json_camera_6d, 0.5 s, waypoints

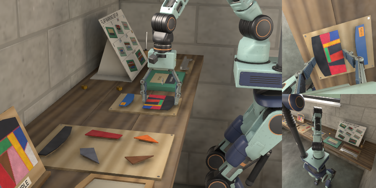R 71 20 1630, -3 96 29, -98 -8 17, 104. Base. Camera 525, 2 -96 -30
{"arm": {"position": [0.071, 0.020, 1.630], "rotation": [-0.185, 0.277, -0.943, -0.982, -0.081, 0.169], "gripper": 0.104}, "base": [0.000, 0.000, 0.000]}

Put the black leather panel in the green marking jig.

{"arm": {"position": [0.077, -0.044, 1.663], "rotation": [-0.184, 0.277, -0.943, -0.982, -0.081, 0.168], "gripper": 0.102}, "base": [0.000, 0.000, 0.000]}
